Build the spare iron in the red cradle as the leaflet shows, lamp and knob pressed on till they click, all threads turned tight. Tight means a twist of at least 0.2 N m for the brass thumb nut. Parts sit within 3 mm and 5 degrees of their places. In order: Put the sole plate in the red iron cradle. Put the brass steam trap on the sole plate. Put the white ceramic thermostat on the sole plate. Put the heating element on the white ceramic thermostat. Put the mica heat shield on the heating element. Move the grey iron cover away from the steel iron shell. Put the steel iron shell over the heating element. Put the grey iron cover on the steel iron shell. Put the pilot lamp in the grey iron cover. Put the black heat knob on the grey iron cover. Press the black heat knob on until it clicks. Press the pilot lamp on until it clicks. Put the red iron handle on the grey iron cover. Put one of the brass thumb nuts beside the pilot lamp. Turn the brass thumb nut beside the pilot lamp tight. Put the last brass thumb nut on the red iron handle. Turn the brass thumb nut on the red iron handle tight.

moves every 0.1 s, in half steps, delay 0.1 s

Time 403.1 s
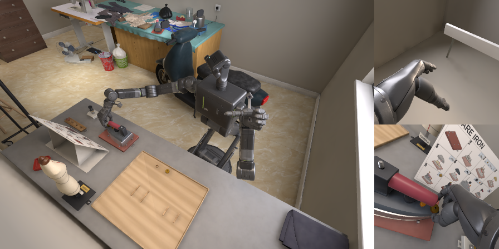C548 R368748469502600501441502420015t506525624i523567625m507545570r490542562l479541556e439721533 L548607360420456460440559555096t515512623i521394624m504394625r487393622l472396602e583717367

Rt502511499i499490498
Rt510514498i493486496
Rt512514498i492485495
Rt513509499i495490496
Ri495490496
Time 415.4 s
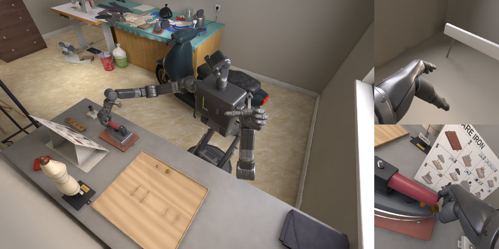C548 R368748469502600501441502420006t506531624i524560625m506545570r490541561l479540555e439721533 L548607360420456460440559555096t515512623i521394624m504394625r487393622l472396602e583718367

Rt513516495i496487495
Ri497486495
Rt504500500i496501500
Rt503498500i498504500l500500501
Rt501496499i500505500
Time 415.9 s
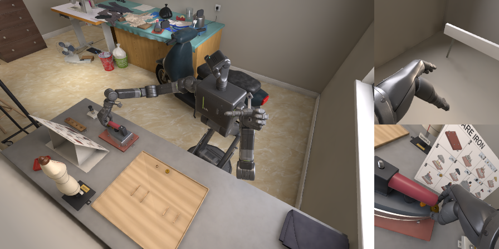C548 R368748469502600501441502420011t515528625i515564625m506545570r490541562l479540555e439721533 L548607360420456460440559555096t515512623i521394624m504394625r487393622l472396602e583717367

Rt498497500i503503500
Rt491500500i508501500
Rt486504500i513496500
Rt486507500i513493500
Rt492508499i507492499
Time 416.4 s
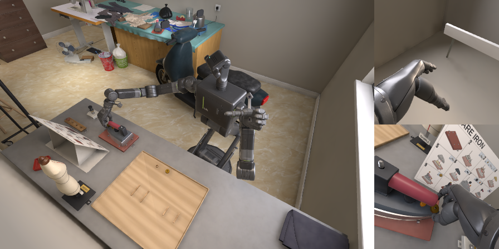C548 R368748469502600501441502420013t505527625i526566625m506545570r490541562l479540556e439721533 L548607360420456460440559555096t515512623i521394624m504394625r487393622l472396602e583717367

Rt502511499i499490498
Rt510514498i494486496
Rt512515498i493486496
Rt513510499i494490497
Ri494490496
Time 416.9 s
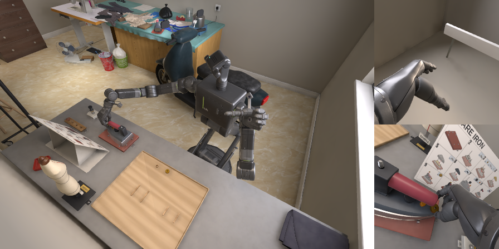C548 R368748470502600501441502420002t502534624i528557625m506545570r490541562l479540556e439721533 L548607360420456460440559555096t515512623i521394624m504394625r487393622l472396602e583717367

Rt513510497i494490495
Rt514511497i494489495
Rt514512496i494489495
Rt514514496i494488495
Ri495488495
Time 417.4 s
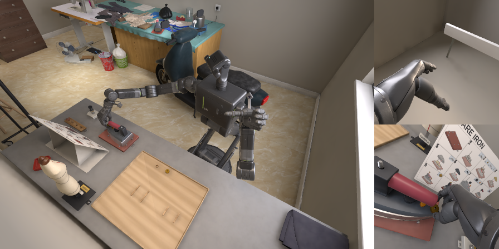C548 R368748469502600501441502420007t507530624i523560625m506545570r490541562l479540556e439721533 L548607360420456460440559555096t515512623i521394624m504394625r487393622l472396602e583718367

Rt512516495i496487495
hold
Rt504499499i497503500
Rt502496499i499505500
Rt500496500i501505500
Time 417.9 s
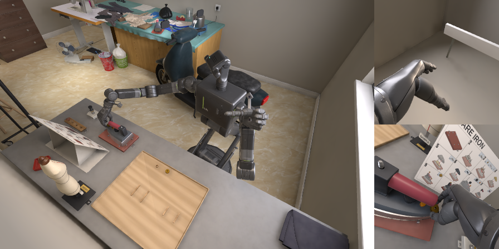C548 R368748469502600501441502420012t515527624i516564625m506545570r490541562l479540556e439721533 L548607360420456460440559555096t515512623i521394624m504394625r487393622l472396602e583717367

Rt494498500i505502500
Rt488502500i511498500
Rt485506500i513494500
Rt489508500i510493500
Rt498510500i503491499
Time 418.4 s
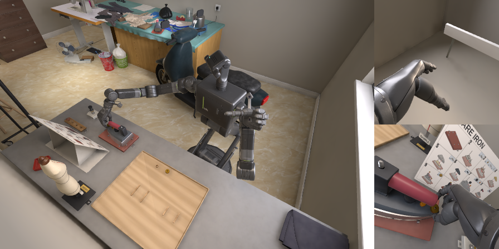C548 R368748469502600501441502420011t502528624i528564625m506545570r490541562l479540556e439721533 L548607360420456460440559555096t515512623i521394624m504394625r487393622l472396602e583717367

Rt508513499i496487497
Rt512515498i492485495
Rt513510498i493489496
Rt513510498i494490496
hold
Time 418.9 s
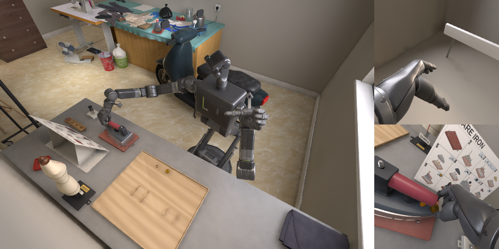C548 R368748469502600501441502420003t503534624i527558625m506545570r490541562l479540556e439721533 L548607360420456460440559555096t515512623i521394624m504394625r487393622l472396602e583717367

Rt513511497i495489495
Rt513512496i494489495
Rt514513496i494489495
Rt514514496i495488495
Rt513516495i496487495
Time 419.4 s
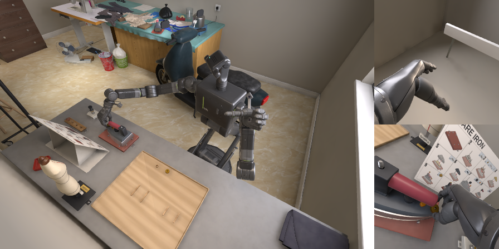C548 R368748469502600501441502420008t508530624i521561625m506545570r490541562l479540556e439721533 L548607360420456460440559555096t515512623i521394624m504394625r487393622l472396602e583718367

hold
Rt504500499i496502499
Rt503497500i498505500
Rt502496500i499505500
Rt497497500i503503500
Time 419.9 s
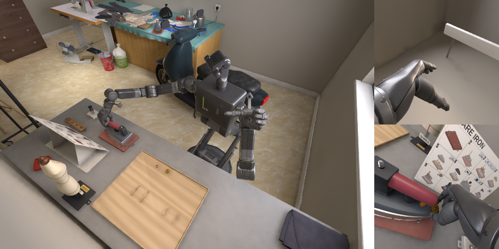C548 R368748469502600501441502420013t515527624i515565625m506545570r490541562l479540556e439721533 L548607360420456460440559555096t515512623i521394624m504394625r487393622l472396602e583717367

Rt490500500i509500500
Rt486505500i514496500
Rt487507500i513493500
Rt494509499i506492499
Rt504512499i498489498
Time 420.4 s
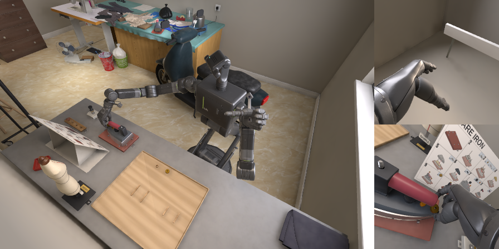C548 R368748469502600501441502420009t500529625i530563625m506545570r490541562l479540556e439721533 L548607360420456460440559555096t515512623i521394624m504394625r487393622l472396602e583717367

Rt511515498i493485496
Rt514510499i493488496
hold
R504498499i494490496
Rt513511497i494490495
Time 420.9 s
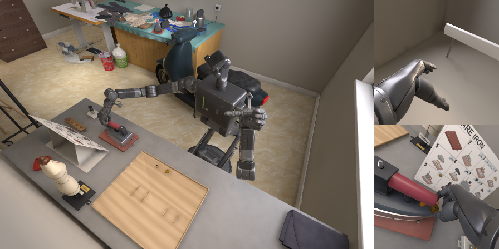C548 R368748470502600501441502420002t503533625i527557625m506545570r490541562l479540556e439721533 L548607360420456460440559555096t515512623i521394624m504394625r487393622l472396602e583718367

Ri494490495
Rt515512496i494490495
Ri494489495
Rt515514495i495488495
hold
